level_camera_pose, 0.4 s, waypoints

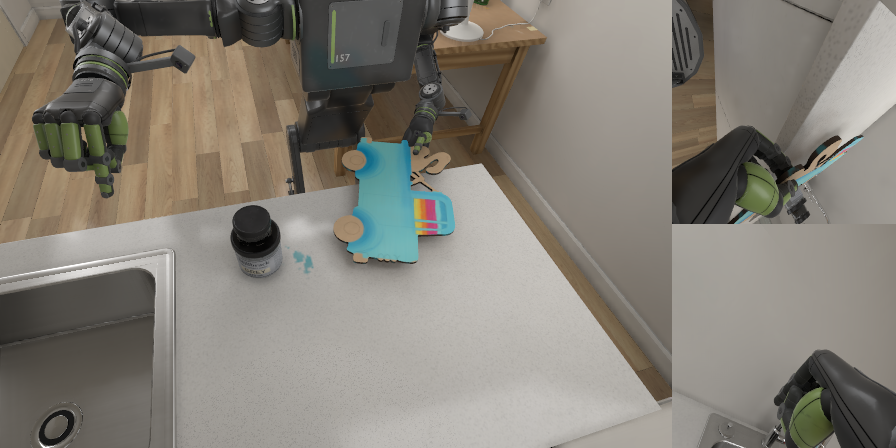R -267 337 314, 8 73 -68, 8 -68 -72, 0, tips 21 44 80, 17 48 125, 6 44 75, -10 40 66, -22 39 60. L 223 625 719, -40 -32 -86, 7 -94 32, 2, tips 17 -36 123, 22 -52 125, 6 -53 125, -12 -50 121, -27 -50 109. Camera 662, 3 78 62, 100 -4 0
R433584328508573432508432428000t500500500i500500500m500500500r500500500l500500500 L556656430460468414507406532002t500500500i500500500m500500500r500500500l500500500

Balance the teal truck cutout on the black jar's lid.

Rr501499501l500499500 L558655430449466421512406532000t503466483i497521489m499512493r500503499
